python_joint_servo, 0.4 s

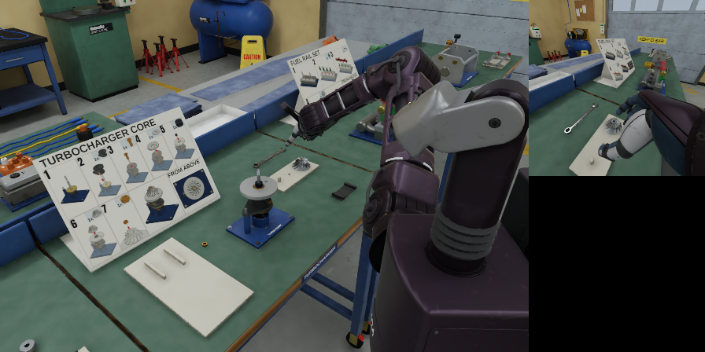R joints 26 128 -68 103 -129 43 -24, 232 -694 174, 49 -33 -81, -51 -86 4, 37, tips 12 5 104, 12 74 106, 6 36 62, -8 34 56, -18 33 50. Torso joints 647. Base. Camera 252 360 716, 6 -84 -54, -100 -5 -3
arm.servo_j([0.446, 2.232, -1.184, 1.799, -2.247, 0.752, -0.421])
arm.gripper.move(0.037)
arm.move_thumb(0.012, 0.005, 0.104)
arm.move_index(0.012, 0.074, 0.106)
arm.move_middle(0.006, 0.036, 0.062)
arm.move_ring(-0.008, 0.034, 0.056)
arm.move_little(-0.018, 0.033, 0.050)
torso.move(0.647)
base.move(0.000, 0.000, 0.000)

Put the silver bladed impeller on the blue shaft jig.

arm.servo_j([0.475, 2.028, -1.371, 1.437, -2.296, 0.534, -0.446])
arm.move_index(0.013, 0.074, 0.105)
arm.move_middle(0.006, 0.037, 0.061)
